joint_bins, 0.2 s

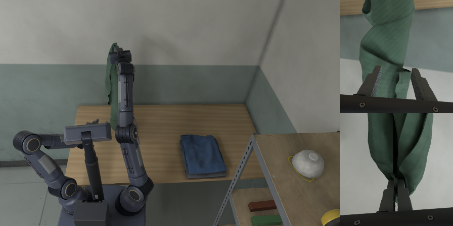R joints -58 38 -75 33 41 45 -15, 625 -44 761, 95 29 -7, -29 96 0, 4. L joints -27 6 6 134 40 -34 -48, 464 52 342, 91 -29 -28, 30 95 0, 50. Torso joints 518. Base. Camera -730 -224 1603, 71 -8 -70, -3 -100 8

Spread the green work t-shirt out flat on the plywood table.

128 128 128 128 128 128 128 0 108 142 137 121 175 90 110 116 128 128 128 128
